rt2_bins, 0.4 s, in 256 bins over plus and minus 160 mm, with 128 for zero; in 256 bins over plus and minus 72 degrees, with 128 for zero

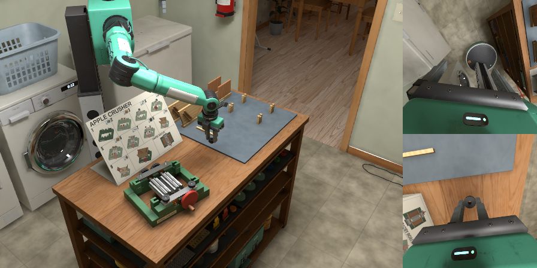R 424 -647 116, 8 7 -99, 67 -74 0, 28. L 352 278 429, -1 0 -100, 0 -100 0, 110. Base. Camera 69 -2018 1138, 18 80 -58, 98 -22 0

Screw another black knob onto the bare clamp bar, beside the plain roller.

0 52 93 139 131 128 158 215 128 128 128 128 128 128 0 128 128 128
